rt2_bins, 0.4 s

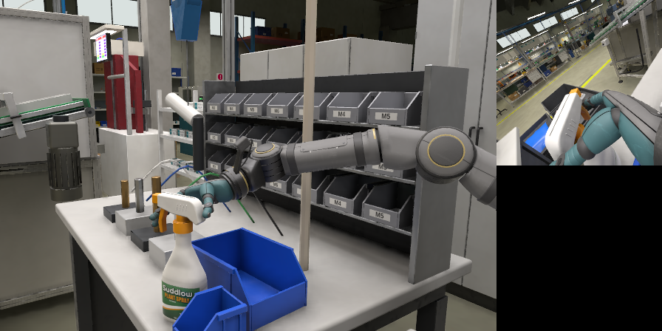R 545 -444 1037, 76 56 -33, 52 -83 -19, 81, tips 13 -15 101, 17 91 103, 4 94 103. Camera 812 152 1237, -56 -81 -17, -83 56 0

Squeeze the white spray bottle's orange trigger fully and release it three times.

0 128 128 128 128 128 128 24 127 133 130 128 118 131 128 117 130
